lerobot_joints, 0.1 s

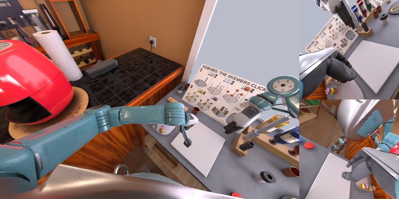R joints 44 59 -37 99 106 -105 -90, 351 -312 202, 0 0 -100, -59 81 0, 10, tips 15 29 124, 16 65 125, 6 44 74. L joints 55 4 -78 104 31 -77 39, 353 -132 149, 0 0 -100, -62 78 0, 10, tips 15 -29 124, 15 -64 125, 6 -44 75. Torso joints 427. Base. Head 9 49. Camera 111 11 621, 65 10 -75, 15 -99 0
{"right_j1.pos": 43.9, "right_j2.pos": 58.6, "right_j3.pos": -37.1, "right_j4.pos": 99.2, "right_j5.pos": 105.9, "right_j6.pos": -104.6, "right_j7.pos": -90.2, "right_grip.pos": 11, "right_thumb_x.pos": 15.3, "right_thumb_y.pos": 28.9, "right_thumb_z.pos": 124.4, "right_index_x.pos": 15.5, "right_index_y.pos": 64.6, "right_index_z.pos": 125.5, "right_middle_x.pos": 6.1, "right_middle_y.pos": 43.7, "right_middle_z.pos": 74.5, "left_j1.pos": 54.6, "left_j2.pos": 3.7, "left_j3.pos": -77.8, "left_j4.pos": 103.9, "left_j5.pos": 30.6, "left_j6.pos": -76.5, "left_j7.pos": 38.8, "left_grip.pos": 10, "left_thumb_x.pos": 14.9, "left_thumb_y.pos": -29.2, "left_thumb_z.pos": 124.1, "left_index_x.pos": 15.4, "left_index_y.pos": -64.5, "left_index_z.pos": 125.2, "left_middle_x.pos": 6.3, "left_middle_y.pos": -43.8, "left_middle_z.pos": 74.6, "t1.pos": 427.2, "forward.pos": 0.0, "left.pos": 0.0, "turn_left.pos": 0.0, "pan.pos": 8.5, "tilt.pos": 48.7}

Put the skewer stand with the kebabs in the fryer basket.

{"right_j1.pos": 43.7, "right_j2.pos": 58.8, "right_j3.pos": -36.9, "right_j4.pos": 99.5, "right_j5.pos": 105.9, "right_j6.pos": -104.4, "right_j7.pos": -90.3, "right_grip.pos": 11, "right_thumb_x.pos": 14.5, "right_thumb_y.pos": 29.0, "right_thumb_z.pos": 124.8, "right_index_x.pos": 14.9, "right_index_y.pos": 64.9, "right_index_z.pos": 125.9, "right_middle_x.pos": 6.0, "right_middle_y.pos": 43.6, "right_middle_z.pos": 73.9, "left_j1.pos": 54.6, "left_j2.pos": 3.6, "left_j3.pos": -77.9, "left_j4.pos": 103.9, "left_j5.pos": 30.5, "left_j6.pos": -76.7, "left_j7.pos": 38.9, "left_grip.pos": 10, "left_thumb_x.pos": 14.8, "left_thumb_y.pos": -29.1, "left_thumb_z.pos": 124.2, "left_index_x.pos": 15.1, "left_index_y.pos": -64.3, "left_index_z.pos": 125.3, "left_middle_x.pos": 6.3, "left_middle_y.pos": -43.8, "left_middle_z.pos": 74.6, "t1.pos": 427.2, "forward.pos": 10.7, "left.pos": 14.4, "turn_left.pos": 6.1, "pan.pos": 8.6, "tilt.pos": 48.7}
